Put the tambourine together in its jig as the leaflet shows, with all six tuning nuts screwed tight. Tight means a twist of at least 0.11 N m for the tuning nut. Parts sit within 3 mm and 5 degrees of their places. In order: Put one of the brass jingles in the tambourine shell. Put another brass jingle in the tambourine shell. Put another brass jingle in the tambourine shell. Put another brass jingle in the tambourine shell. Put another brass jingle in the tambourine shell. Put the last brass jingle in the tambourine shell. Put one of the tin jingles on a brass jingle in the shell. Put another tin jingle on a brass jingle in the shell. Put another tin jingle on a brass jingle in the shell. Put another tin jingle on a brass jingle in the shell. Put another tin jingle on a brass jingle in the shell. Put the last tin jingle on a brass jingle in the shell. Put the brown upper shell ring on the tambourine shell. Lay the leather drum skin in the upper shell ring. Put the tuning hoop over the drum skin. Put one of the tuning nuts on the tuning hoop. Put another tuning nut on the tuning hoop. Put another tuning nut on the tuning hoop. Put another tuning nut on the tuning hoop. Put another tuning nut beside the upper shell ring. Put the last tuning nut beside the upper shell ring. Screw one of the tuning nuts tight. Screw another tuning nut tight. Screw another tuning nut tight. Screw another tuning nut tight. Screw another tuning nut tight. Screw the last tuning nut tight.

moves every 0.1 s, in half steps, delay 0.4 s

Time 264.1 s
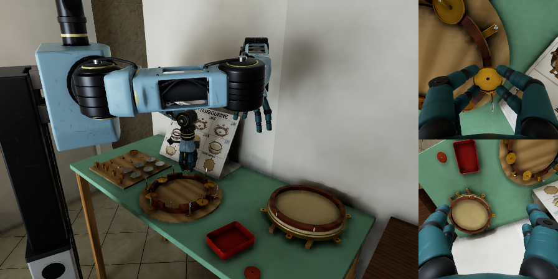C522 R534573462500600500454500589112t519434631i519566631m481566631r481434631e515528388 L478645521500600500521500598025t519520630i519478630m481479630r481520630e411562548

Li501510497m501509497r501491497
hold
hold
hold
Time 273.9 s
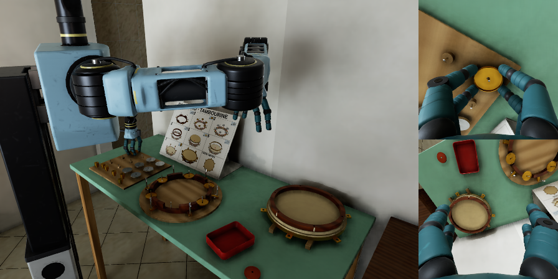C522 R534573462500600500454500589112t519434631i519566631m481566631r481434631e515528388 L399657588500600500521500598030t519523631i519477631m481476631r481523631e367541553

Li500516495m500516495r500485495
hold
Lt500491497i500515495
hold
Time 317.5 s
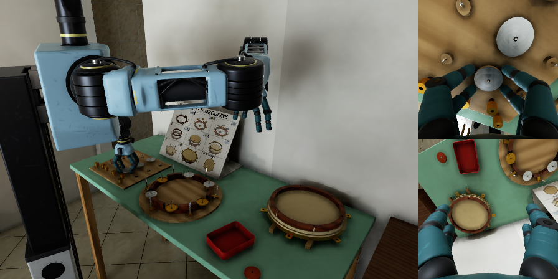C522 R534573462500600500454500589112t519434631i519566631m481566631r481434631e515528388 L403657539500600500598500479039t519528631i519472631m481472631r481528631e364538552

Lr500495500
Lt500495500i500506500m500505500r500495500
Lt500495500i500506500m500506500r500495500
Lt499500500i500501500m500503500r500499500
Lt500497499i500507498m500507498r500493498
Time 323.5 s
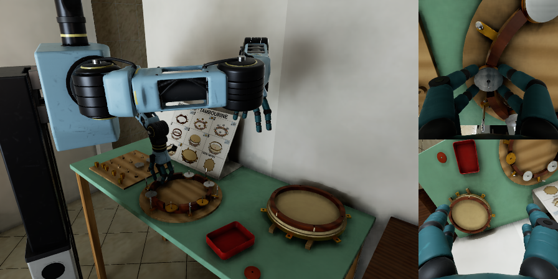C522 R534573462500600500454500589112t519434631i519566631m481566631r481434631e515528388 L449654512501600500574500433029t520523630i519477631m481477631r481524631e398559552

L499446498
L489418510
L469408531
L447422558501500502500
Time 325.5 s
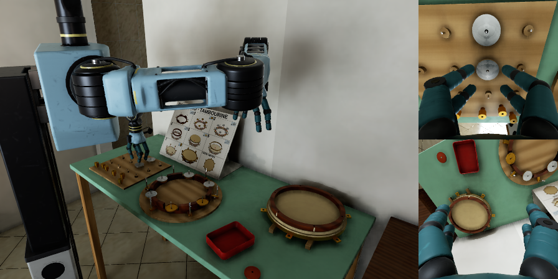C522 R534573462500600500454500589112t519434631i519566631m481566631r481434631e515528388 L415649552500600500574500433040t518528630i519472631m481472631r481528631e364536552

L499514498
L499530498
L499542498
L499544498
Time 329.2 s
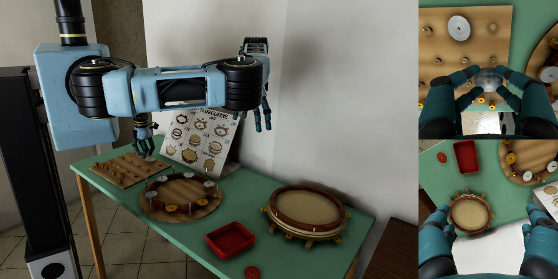C522 R534573462500600500454500589112t519434631i519566631m481566631r481434631e515528388 L427638539500600500574500433021t519517629i519480630m481485629r481521631e366537553

L608498385
L607498383
L608498385m500506498
L608496385
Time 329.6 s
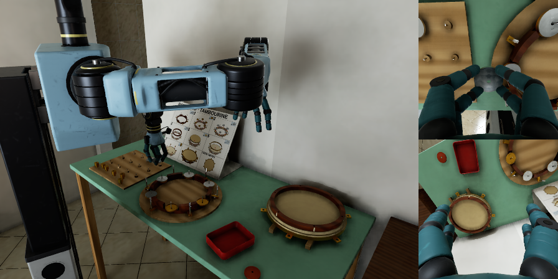C522 R534573462500600500454500589112t519434631i519566631m481566631r481434631e515528388 L444638522500600500574501433021t519517629i519480630m481485629r481521631e383546556

L608496385
L607496383e628532424
L605498384r500484494
L608498385
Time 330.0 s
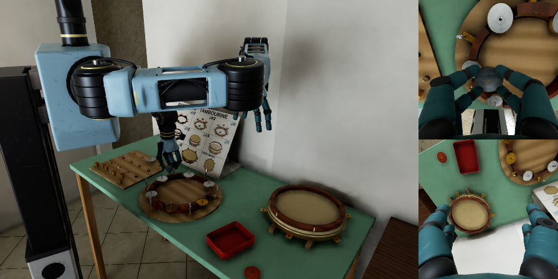C522 R534573462500600500454500589112t519434631i519566631m481566631r481434631e515528388 L461638505499600500574501433021t519517629i519480630m481485629r481521631e404556553

L606500386
L595518400
L571548424
L543560452i501515495m501506498
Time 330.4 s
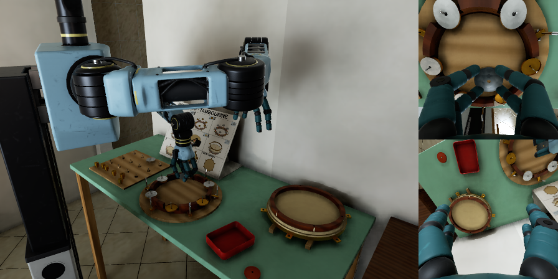C522 R534573462500600500454500589112t519434631i519566631m481566631r481434631e515528388 L478638488499600500574501433021t519517629i519480630m481485629r481521631e425562542

L521548476i501515495m501506498r501484494
Lm501506498r501484494
Lm501506498r501484494
Li501515494m501506498r501484494
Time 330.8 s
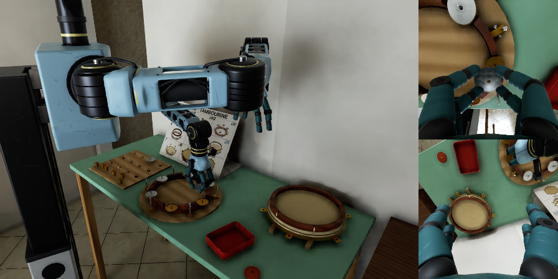C522 R534573461500600500454500589112t519434631i519566631m481566631r481434631e515528388 L492642473499600500574501433021t519517629i519480630m481485629r481521630e439565526

Li501515494m501506498r501484494
Li501515494m501506498r501484494
Li501515495m501507498r501484494
Lt499496499i501515494m501507497r501484494
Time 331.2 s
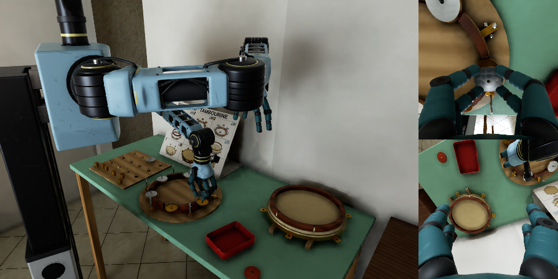C522 R534573462500600500454500589112t519434631i519566631m481566631r481434631e515528388 L494647471500600500574501433021t519518629i519480630m481485630r481521630e441568521

L496500502
hold
L496500502
Li501515494m501509497r501484494
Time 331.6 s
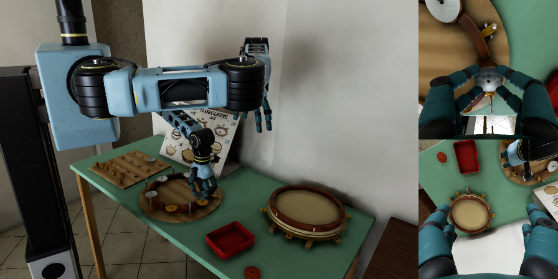C522 R534573461500600500454500589112t519434631i519566631m481566631r481434631e515528388 L494647471500600500574500433022t519519629i519480630m481483630r481521630e441568521

hold
Li501515494m501511497r501484494
Lt499493498i501515495m501511497r501484494
Li501515495m501511497r501484494
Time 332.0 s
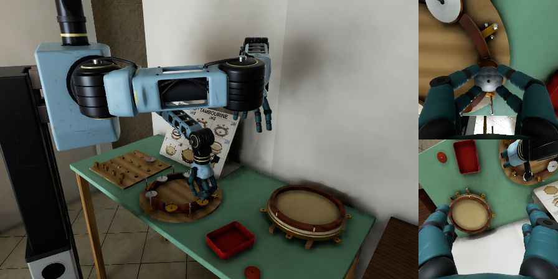C522 R534573461500600500454500589112t519434631i519566631m481566631r481434631e515528388 L494647471500600500574500433024t519520630i519480630m481481630r481520630e441568521

L496500502i501515495m501511497r501484494
L497504504i501515494m501511496r501484494
L497508504i501515494m501511496r501484494
L498512501i501515494m501511496r501484494
L497512499i501515494m501511497r501484494
L497514499i501515494m502511497r501484494
L498514501i502515494m502511497r502484494
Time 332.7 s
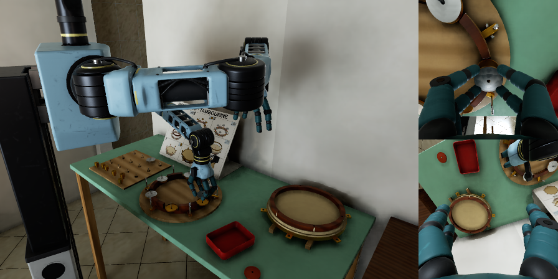C522 R534573461500600500454500589112t519434631i519566631m481566631r481434631e515528388 L494647471500600500574500433024t519521630i519480630m481481630r481520630e441568521

L498514501i502515495m502511497r502484494
L498514501i502515495m502511497r502484494
L497514499i502515494m502511496r502484494
L497516499i502515494m502511496r502484494
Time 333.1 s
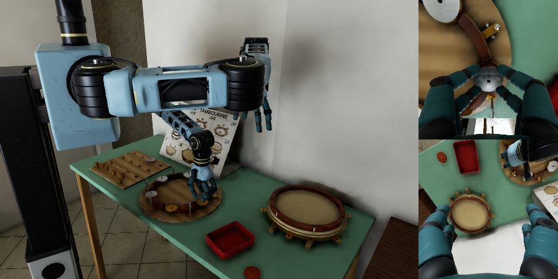C522 R534573461500600500454500589112t519434631i519566631m481566631r481434631e515528388 L494649471500600500574500433024t519521630i519480630m481481630r481520630e441569520

L497516499i502515494m502511496r502484494
Li502515494m502511497r502484494
Li502515494m502511497r502484494
Li502515495m502511497r502484494
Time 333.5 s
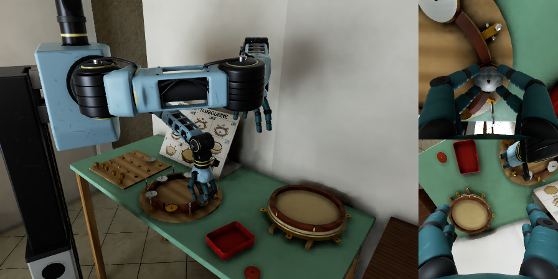C522 R534573462500600500454500589112t519434631i519566631m481566631r481434631e515528388 L494652472500600500574500433024t519521630i519480630m481481630r481520630e441569519

Li502515495m502511497r502484494
Li502515494m502511496r502484494
Li502515494m502511496r502484494
Lt499494498i502513495m502509497r502487495
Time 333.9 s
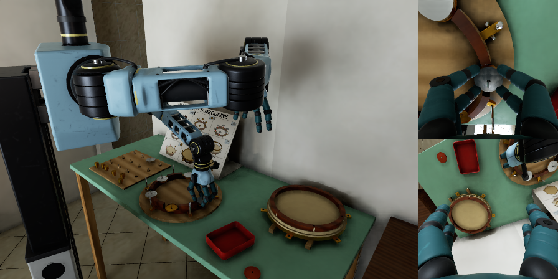C522 R534573461500600500454500589112t519434631i519566631m481566631r481434631e515528388 L494654471500600500574500433024t519521630i519480630m481481630r481520630e440570519

Lt499498499i501505498m501504499r501494498
Lt500501500i500499500m500499500r500501500
Lt500503500i500497500m500497500r500503500
Lt500504500i500496500m500496500r500505500
Lt500504500i500496500m500497500
Lm500497500
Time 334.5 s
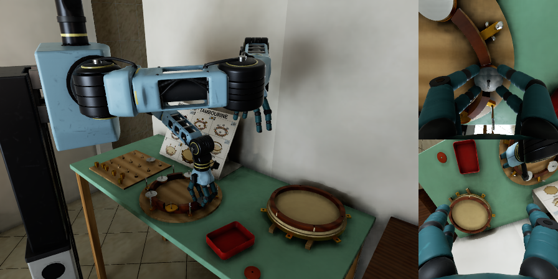C522 R534573461500600500454500589112t519434631i519566631m481566631r481434631e515528388 L494654472500600500574500433025t519521630i519479630m481481630r481521630e440570519

Li500497500m500496500r500502500
L498496501
L498470501t499501501r500502500
L496434502m500498500
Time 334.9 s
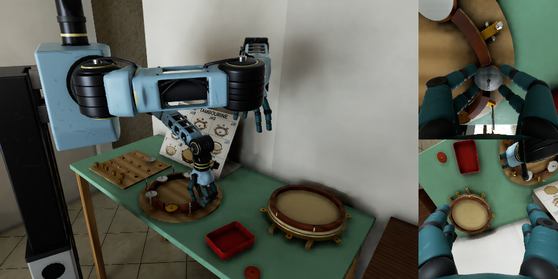C522 R534573461500600500454500589112t519434631i519566631m481566631r481434631e515528388 L494654472500600500574500433034t519526630i519475630m481476631r481525631e440570519

L481412521500502500500t499501501i500499501
L462408548500506500500
L439432580500510500500t500501500
L423458604501514502500
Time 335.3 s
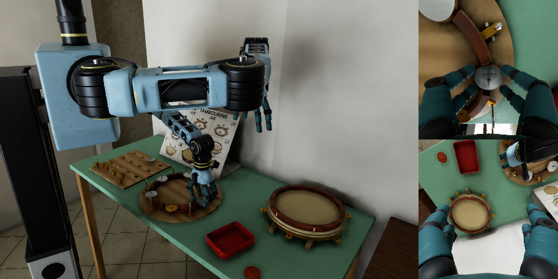C522 R534573461500600500454500589112t519434631i519566631m481566631r481434631e515528388 L494652472500600500574500433037t519527630i519473631m481473631r481527631e440570519

L412482618499518503500
L408492625499520503500
L407498626499520503500
L407498626501520502500
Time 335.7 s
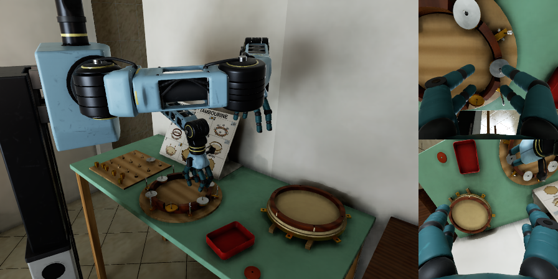C522 R534573461500600500454500589112t519434631i519566631m481566631r481434631e515528388 L489639479501600500572499431039t518528631i519472631m481472631r481528631e437565529

L407500626501520502500
L407500626501520502500
L406500624501520502500
L406500624501520502500
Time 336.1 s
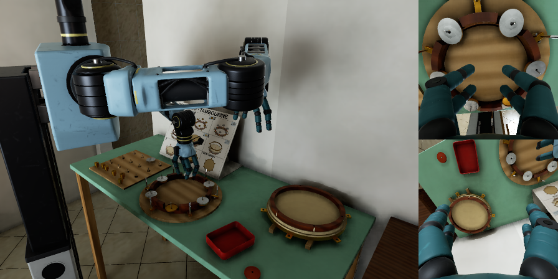C522 R534573462500600500454500589112t519434631i519566631m481566631r481434631e515528388 L475638498501600500565499424040t518528631i519472631m481472631r481528631e423560544

L407500623501520502500
L407500623501518502500
L407498623500518500500
L407498623500518500500
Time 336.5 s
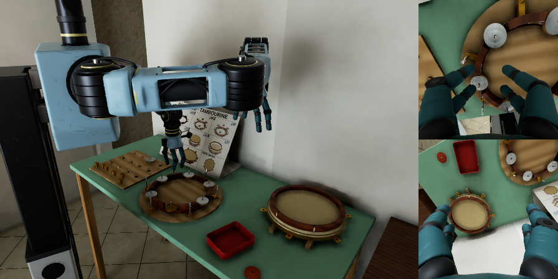C522 R534573462500600500454500589112t519434631i519566631m481566631r481434631e515528388 L461638517501600500556500417040t518528631i519472631m481472631r481528631e404553554

L407498623500520500500
L408500625501520502500
L409506622503520501500
L414516618503520501500
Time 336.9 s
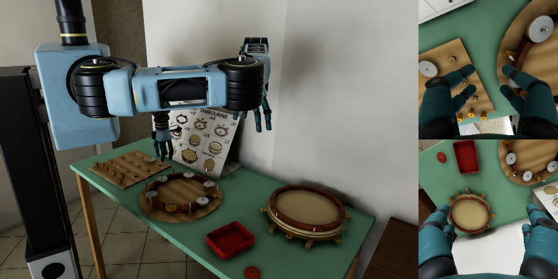C522 R534573462500600500454500589112t519434631i519566631m481566631r481434631e515528388 L447638536500600499548499412040t518528631i519472631m481472631r481528631e386546557

L432542592502516499500
L455570561502514499500
L475570531
hold
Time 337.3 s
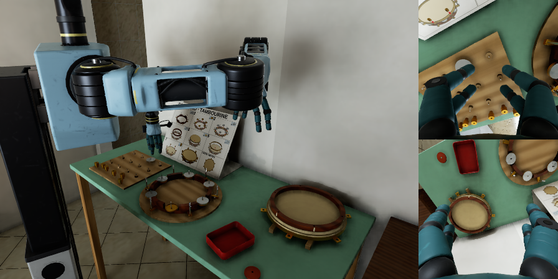C522 R534573462500600500454500589112t519434631i519566631m481566631r481434631e515528388 L433639555500600499538499408040t518528631i519472631m481472631r481528631e372539555

hold
hold
hold
hold
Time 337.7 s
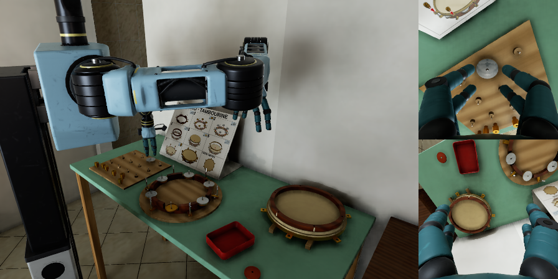C522 R534573462500600500454500589112t519434631i519566631m481566631r481434631e515528388 L426648565500600499532499405040t518528631i519472631m481472631r481528631e371540555

hold
hold
L501498497
L502498495
